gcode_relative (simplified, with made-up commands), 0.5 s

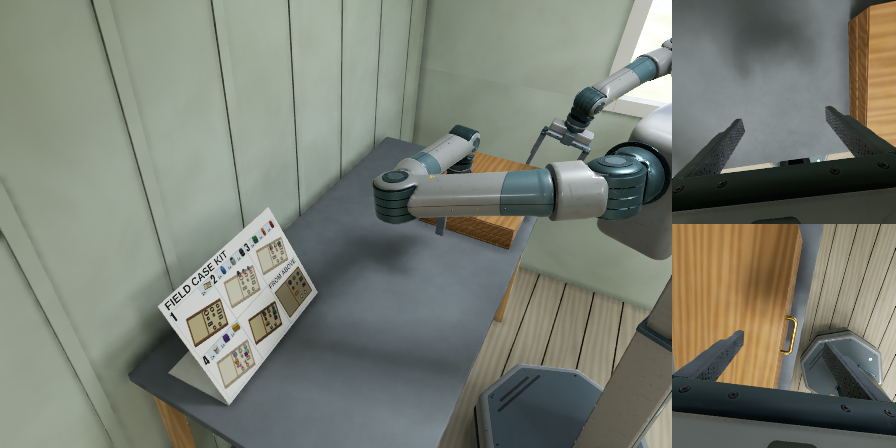R 455 -258 192, 20 9 -98, -90 -38 -22, 124. L 477 206 178, 0 0 -100, 36 -93 0, 128. Base. Camera -246 1178 1045, 63 -48 -61, -61 -80 0

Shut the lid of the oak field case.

T1 G91 G1 X3.0 Y-3.6 Z13.2 A0.2 B-0.1 C0.0 S128.0
T2 G91 G1 X0.0 Y0.0 Z0.0 A0.0 B0.0 C0.0 S127.5
